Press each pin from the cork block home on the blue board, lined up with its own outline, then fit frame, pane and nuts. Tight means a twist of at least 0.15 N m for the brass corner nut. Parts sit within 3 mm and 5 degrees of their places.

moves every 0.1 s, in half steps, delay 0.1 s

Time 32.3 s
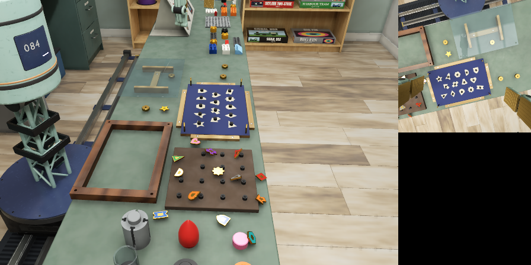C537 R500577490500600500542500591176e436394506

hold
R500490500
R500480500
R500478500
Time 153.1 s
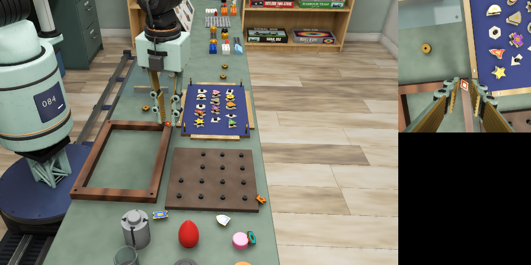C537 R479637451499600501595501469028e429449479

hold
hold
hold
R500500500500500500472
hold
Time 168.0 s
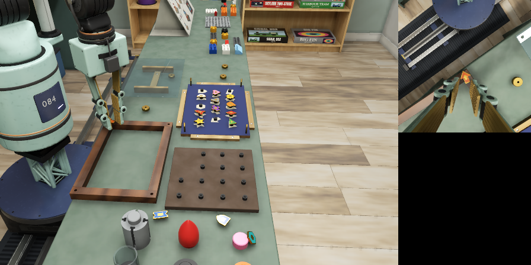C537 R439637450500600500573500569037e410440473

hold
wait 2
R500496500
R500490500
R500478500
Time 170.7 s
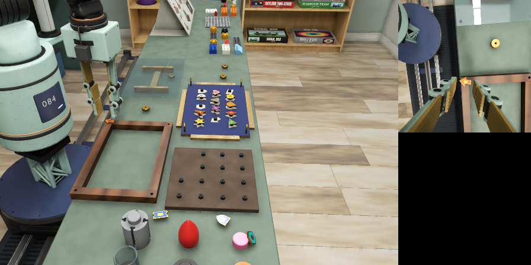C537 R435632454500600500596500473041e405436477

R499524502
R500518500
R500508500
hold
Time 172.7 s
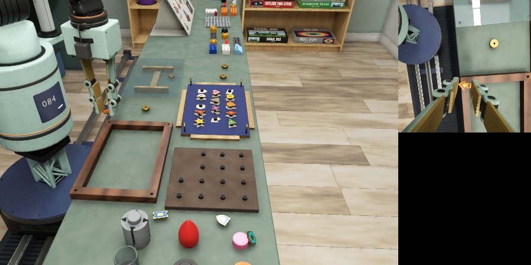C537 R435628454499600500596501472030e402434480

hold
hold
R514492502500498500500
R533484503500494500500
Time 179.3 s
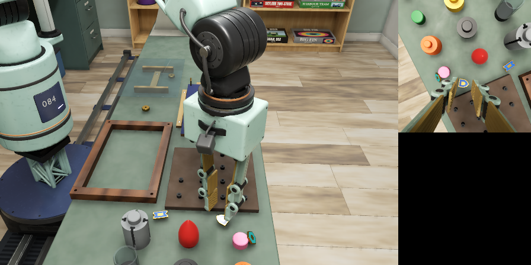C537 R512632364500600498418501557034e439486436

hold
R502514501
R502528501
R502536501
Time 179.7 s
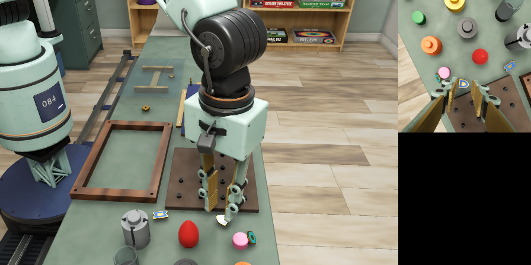C537 R513633364500600497418502558034e440487435

R500532500501502498500
R500526500
R500518500500500500500
R500508500
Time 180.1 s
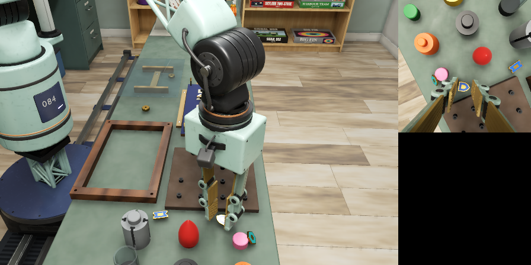C537 R513640364501600498419502558034e441490434

hold
hold
R500498500500500500465
hold
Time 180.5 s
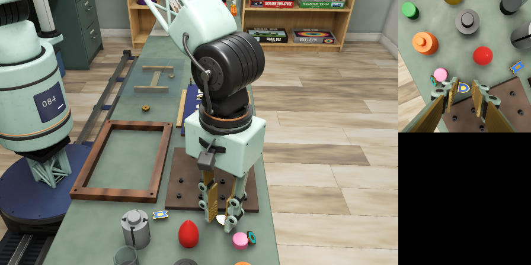C537 R513641364500600498419502558034e441490434

R500500500
hold
hold
hold
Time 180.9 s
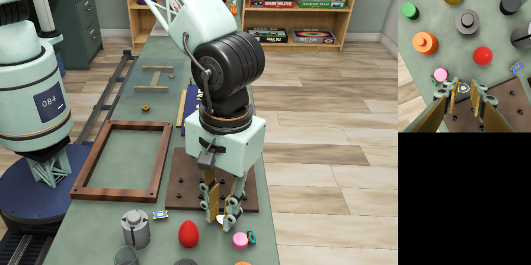C537 R513641364500600498419502558027e441490434

R500496500
R500490500
R500480500
R500468500
R500466500
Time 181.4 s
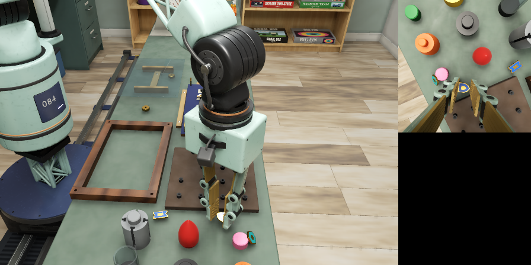C537 R513636364500600498419502558027e440488435

R500472500
R500484500
hold
hold
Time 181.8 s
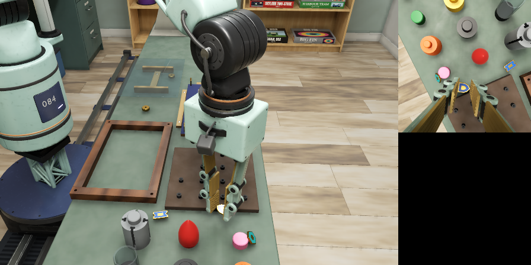C537 R513632364500600498419502558027e439486436

hold
R501482509
R499468523500502500500
R496470557500516500500
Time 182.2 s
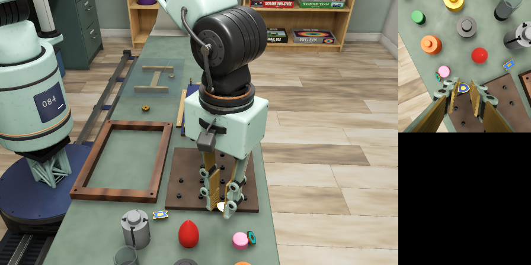C537 R512628367501600498419502559027e438483438

R496488591502532501500
R495494614502546501500
R495496625502554501500
R494500627504562500500
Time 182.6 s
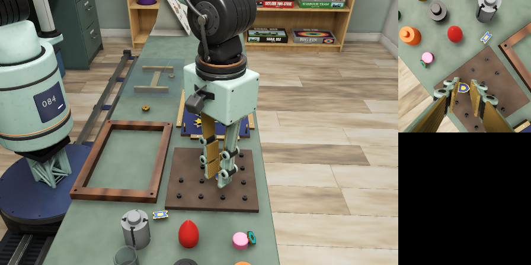C537 R511627390501600496442504581027e437470452

R495500625506566500500
R494500621506568500500
R496500617506568500500
R496500613506568500500
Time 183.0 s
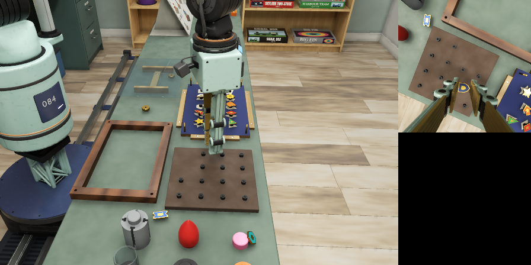C537 R510627416501600497490503599027e437461466

R494500610506568500500
R495500608506568500500
R495500608504568500500
R498500607504566500500
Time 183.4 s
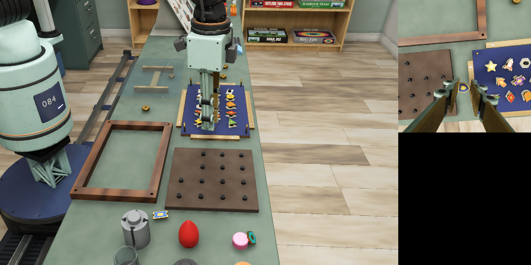C537 R508627440501600497541502591027e437455479

R497500604506564500500
R496500606506566500500
R497502609506566500500
R497500613504564501500
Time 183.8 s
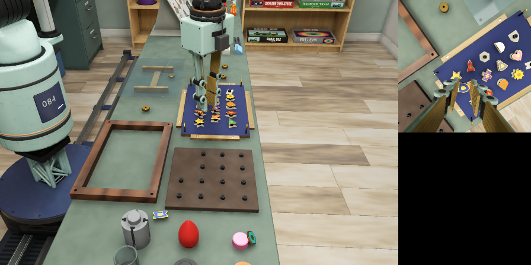C537 R507627464501600498580501560027e437451492

R496500617504564501500
R494500623504562500500
R495500625504560500500
R497508615506552500500
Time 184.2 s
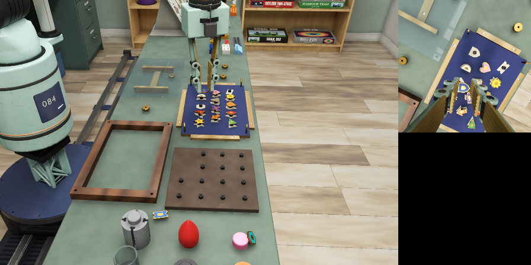C537 R506627490501600498599500517027e437447507

R498518601506542500500
R499526566506526500500
R500532532
R501526507504504500500
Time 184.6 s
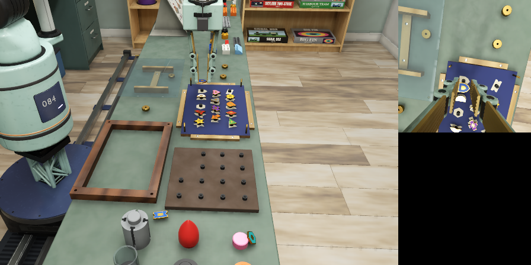C537 R505632506500600499600500496027e440449515

hold
R501500498
hold
hold
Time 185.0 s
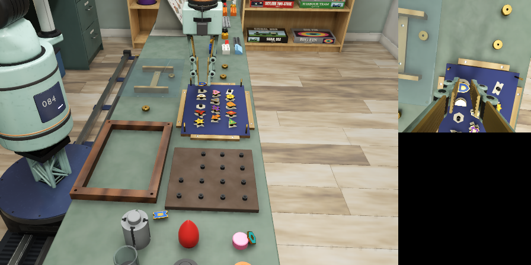C537 R505633506501600500600500495027e441449514

R500508500
R500518500
R501522498
R500518500
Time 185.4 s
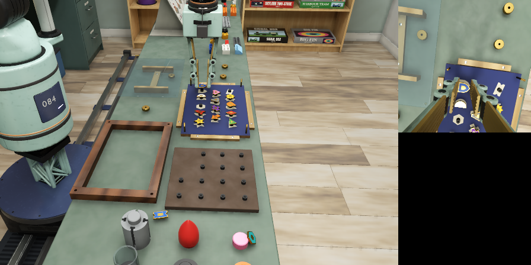C537 R505636506500600500600500495027e443451514

R503514499
R503516499
R501516498
R501518498
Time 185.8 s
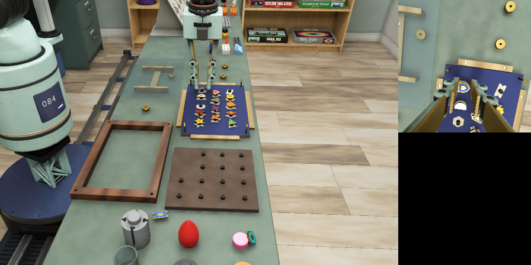C537 R505637506500600500600500495027e444452514

R501518498
R503516499
R501518498
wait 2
R501512498502500501500
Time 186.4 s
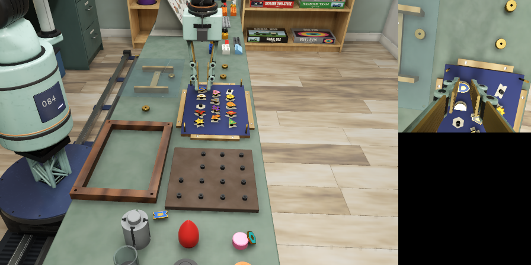C537 R505638506500600500600500495027e444452514

R500506500502500501510
R500504500500500500507
hold
hold
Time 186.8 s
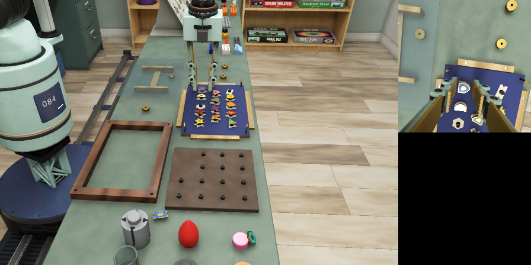C537 R505639506500600501600500495034e445453514

R502494501
R501478498
R502458490
R506450459500508500500
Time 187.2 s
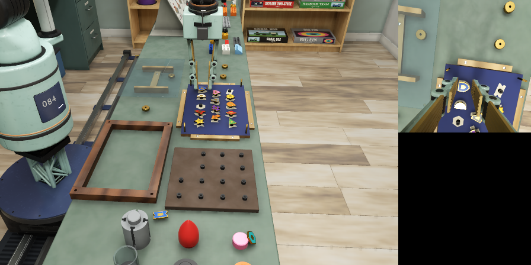C537 R505634505500600500600500495034e441450514

R512456423500518500504
R517474393502526501500
R520492376500532500500
R521504368499536502500
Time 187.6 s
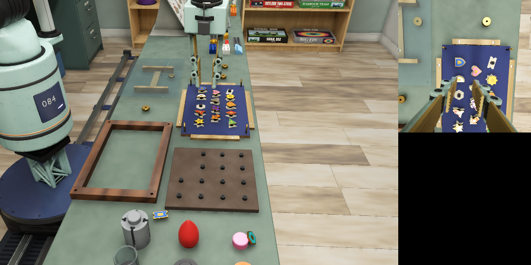C537 R509627484500600501597500477038e438449502

R519502367497538501500
R522502366496540500500
R521502368496542500500
R521502368496544499500
